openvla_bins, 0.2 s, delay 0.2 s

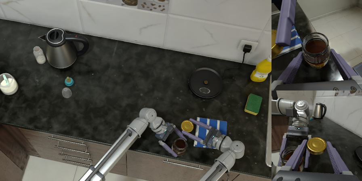R 241 165 1704, -81 -37 46, 55 -75 37, 58. L 205 265 1755, 63 66 41, -54 76 -38, 80. Camera 1728, 1 -44 -90

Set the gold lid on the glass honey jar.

128 128 128 128 128 128 153 128 128 128 128 128 128 127
